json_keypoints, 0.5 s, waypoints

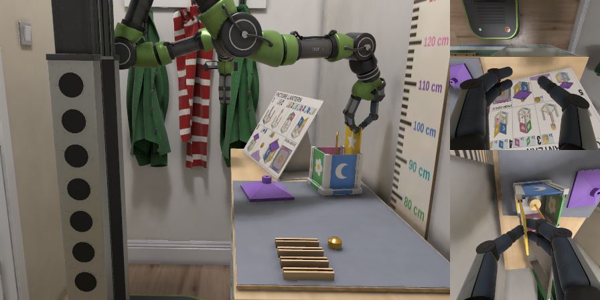R 658 11 206, -14 15 -98, -97 -19 11, 0, tips 0 -8 144, 12 7 146, -12 7 146. L 272 304 253, 1 0 -100, 9 100 0, 41, tips 0 30 145, 12 -28 147, -12 -28 146. Base. Camera 277 -1116 395, 0 97 -23, 100 1 1
{"right": {"points": [675.6, -7.4, 323.1, 668.1, 12.6, 204.5, 648.6, 8.8, 206.8], "thumb": [0.0, -7.7, 144.1], "index": [11.5, 7.0, 146.0], "middle": [-11.5, 7.1, 145.7]}, "left": {"points": [271.5, 304.2, 372.9, 275.2, 334.6, 252.9, 269.5, 274.0, 252.9], "thumb": [0.0, 29.7, 145.2], "index": [11.5, -28.4, 146.6], "middle": [-11.5, -28.1, 146.5]}, "base": [0.0, 0.0, 0.000]}

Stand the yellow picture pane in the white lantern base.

{"right": {"points": [675.1, -7.4, 252.2, 668.6, 13.1, 133.8, 649.1, 9.3, 135.8], "thumb": [0.0, 13.4, 132.0], "index": [11.5, -12.1, 135.9], "middle": [-11.5, -12.1, 135.4]}, "left": {"points": [270.8, 303.6, 373.2, 274.5, 333.4, 253.2, 268.9, 273.9, 253.2], "thumb": [0.0, 29.0, 145.4], "index": [11.5, -28.9, 146.6], "middle": [-11.5, -28.2, 146.5]}, "base": [-0.1, -0.1, 0.000]}
